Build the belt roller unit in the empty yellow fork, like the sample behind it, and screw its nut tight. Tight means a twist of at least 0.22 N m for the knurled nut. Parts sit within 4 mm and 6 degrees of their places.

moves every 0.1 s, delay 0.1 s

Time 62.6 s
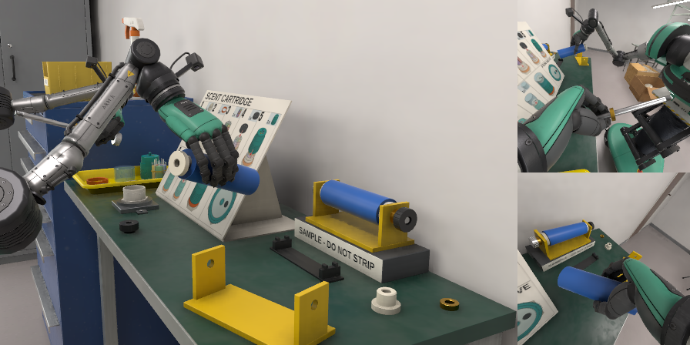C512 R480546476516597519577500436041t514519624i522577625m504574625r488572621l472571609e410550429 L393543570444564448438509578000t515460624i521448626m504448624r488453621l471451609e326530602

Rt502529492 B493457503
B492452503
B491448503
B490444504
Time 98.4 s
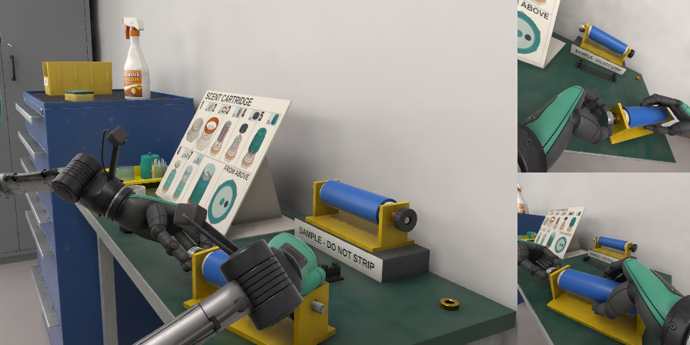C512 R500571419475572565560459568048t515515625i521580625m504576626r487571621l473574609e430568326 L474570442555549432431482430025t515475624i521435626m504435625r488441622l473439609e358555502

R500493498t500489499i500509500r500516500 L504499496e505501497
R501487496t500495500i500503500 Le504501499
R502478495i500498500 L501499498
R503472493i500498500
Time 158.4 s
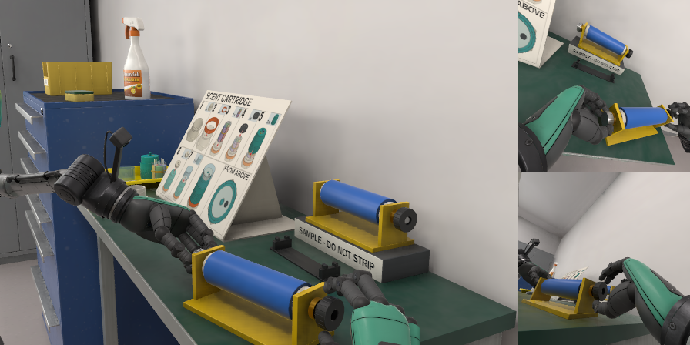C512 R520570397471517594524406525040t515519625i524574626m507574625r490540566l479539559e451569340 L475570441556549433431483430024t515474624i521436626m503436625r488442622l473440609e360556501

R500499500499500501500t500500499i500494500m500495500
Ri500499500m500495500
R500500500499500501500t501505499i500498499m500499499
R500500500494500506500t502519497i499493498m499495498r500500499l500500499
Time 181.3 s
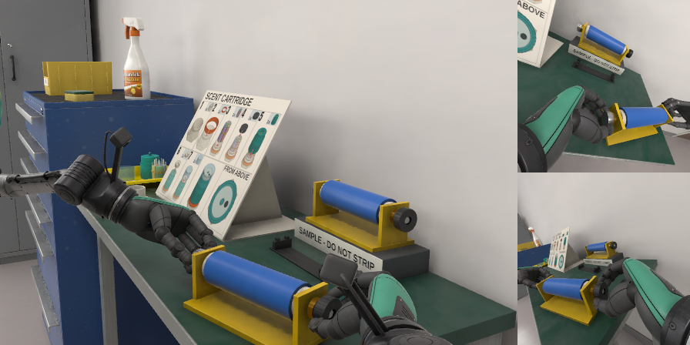C512 R519570398447548570567473569030t515523624i523568625m506569625r490540562l479539556e451554319 L475570441556549433431483430024t515475624i521436626m504436625r488442622l473440609e360556501

R503499503469501529500r500500497l500500498
R502500502477500522500
R502500502482500518500r500501497l500500498
R502500502482500517500
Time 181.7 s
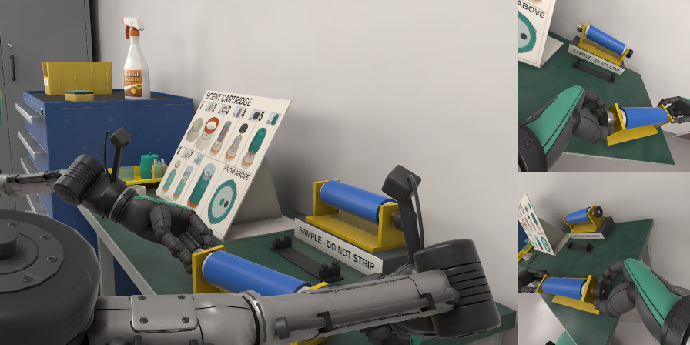C512 R520570398428548550566528569030t514523624i523567625m505568625r490540559l479540554e465532315 L475570441556549433431483430024t515475624i521436626m504436625r488442622l473440609e360556501

R502500501482500516500
R502500500482500516500r500501498l500501499
R502501501482500517500
R502501501482500517500
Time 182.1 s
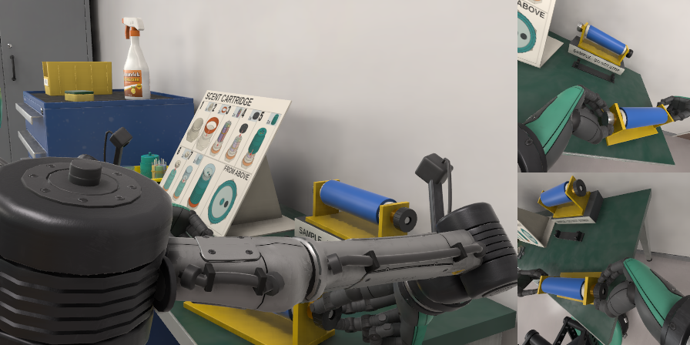C512 R520570399418542540558556560030t514523624i524568625m505569625r490541557l479540552e473526321 L475570441556549433431483430024t515475624i521436626m504436625r488442622l473440609e360556501

R502501501481500518500r499501499l500501499
R502501501480500519500
R501501501483500516500
R501500501490499509500
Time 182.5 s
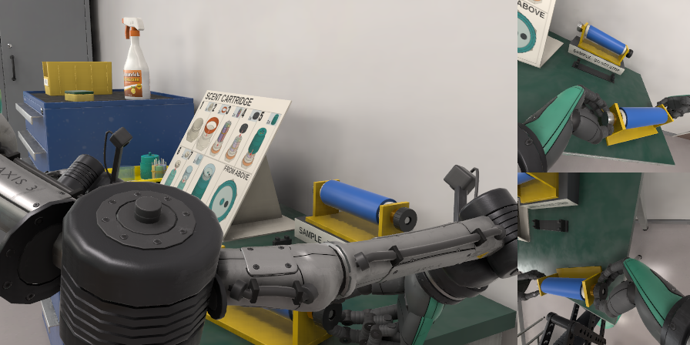C512 R520570399409527531537585538030t514523624i524568625m506569625r490542556l478542551e479533333 L475570441556549433431483430024t515475624i521436626m504436625r488442622l473440609e360556501

hold
hold
R500499499500500500500
hold
Re499504501
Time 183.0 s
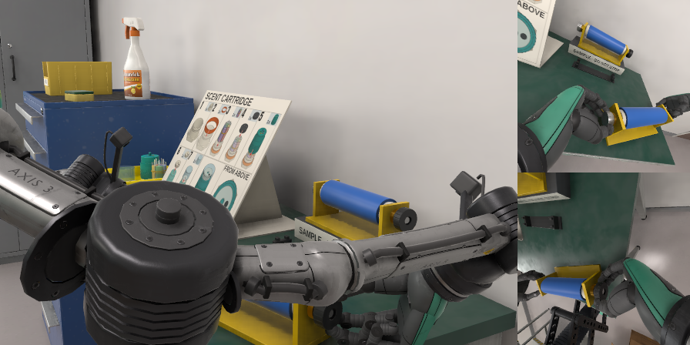C512 R520570399407523529533588533030t514523624i524568625m506569625r489542556l478542551e481534338 L475570441556549433431483430024t515475624i521436626m504436625r488442622l473440609e360556501

Re498507503
Rt504524493i498488497m500488496r500501500e498509504
R500498499502500498500t501509498i499496499m500495499
R500499499504500496500t500499500i500501500m500501500r500499500
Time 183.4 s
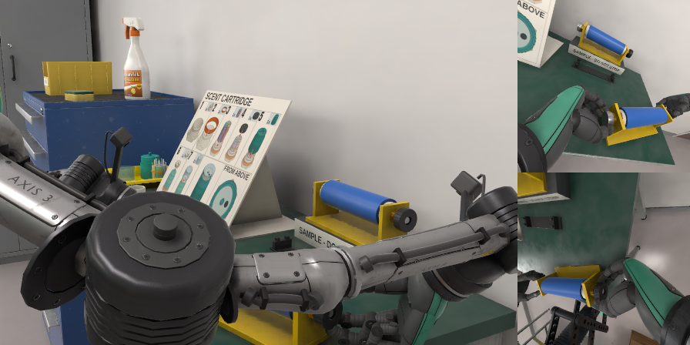C512 R520570399407524529533588534030t514523624i523568625m506569626r490543556l478542551e481536339 L475570441556549433431483430024t515475624i521436626m504436625r488442622l473440609e360556501

R500497499510500489500t500499500r500499500
R499497499518500483500t500498500i500501500m500501499
R498497498523500478500t500498500i500502500m500502500
R497497498526500475500t500495500i500505500m500505500r500500501l500500501e475497463
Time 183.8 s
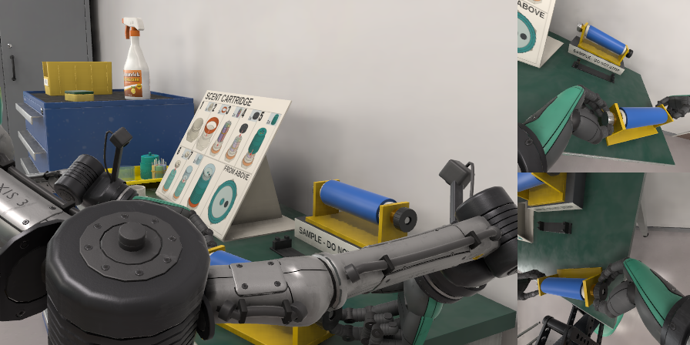C512 R520570399412534534547574548035t515521624i524570625m506571625r490542556l478542551e477536332 L475570441556549433431483430024t515475624i521436626m504436625r488442622l473440609e360556501

R496497499528500473500t500495500i500506500m500505500r500500503l500498504
R496498498532500469500t500497500i500504500r500499503l500499503
R496499496535500466500m501501500r500499507l501498505
R497500494537500464500t500501500l501500503
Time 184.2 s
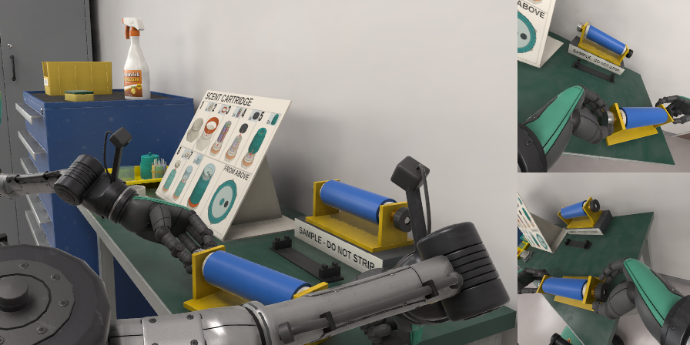C512 R520570399429549551567525570044t515517624i524576626m506576625r490541559l478540554e466539319 L475570441556549433431483430024t515475624i521436626m504436625r488442622l473440609e360555501

R496501494538500464500l500500503
R496502496538500464500r500500502l500500502
R496503497538500464500r500500502
R496504499538499464500l501500501
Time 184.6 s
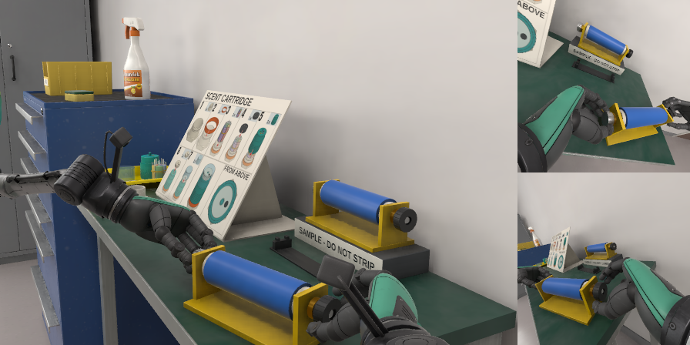C512 R519570397451547573564463567044t515517624i524576626m507576626r490541564l478540557e448561324 L475570441556549433431483430024t515475624i521436626m504436625r488442622l473440609e360556501

R496504500537499465500l501500501
R497503501531499470500
R498503502523499478500
R499501502513499488500l500499501
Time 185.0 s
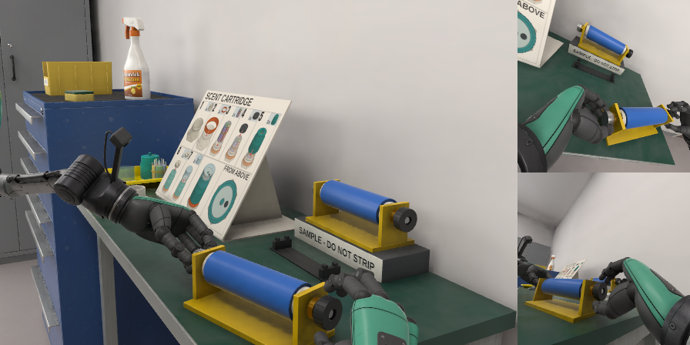C512 R519570397470523593530410532043t515518624i524576626m507576626r490541566l479540559e447572342 L475570441556549433431483430024t515475624i521436626m504436625r488442622l473440609e360556501

hold
R499499501501499499500
hold
hold
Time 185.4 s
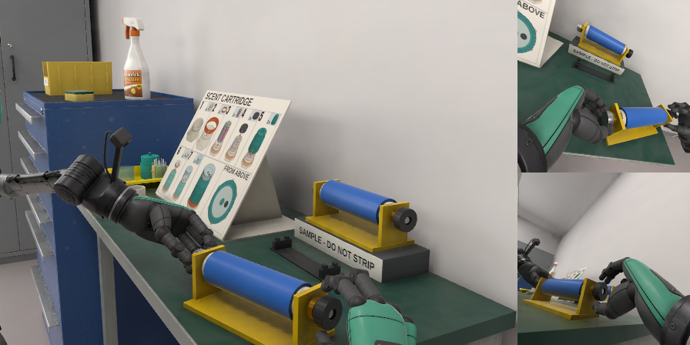C512 R519570397471517594524406525043t515518624i524576626m507576626r490541566l478539560e449572347 L475570441556549433431483430024t515475624i521436626m504436625r488442622l473440609e360556501

Rt500503500i500496500m500496500
R500499500499500501500t500505500i500495500m500494500
Ri500495500
Rt500504500i500495500m500494500
Rt500499500i500495500m500494500
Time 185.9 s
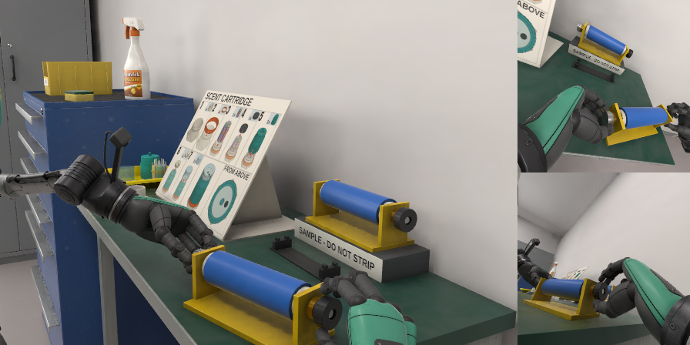C512 R519570397471518594524406525037t515520624i524572626m507572626r490541566l478539560e449572347 L475570441556549433431483430024t515475624i521436626m504436625r488442622l473440609e360556501

R500499500498500501500i500495500m500494500
R500499500493500507500t501506499i500497499m500497498e495498488
R501499501486500514500t502520496i499494498m499493497r500500498l501501498
R501498501477500523500t503530491i498489496m499488494r500500497
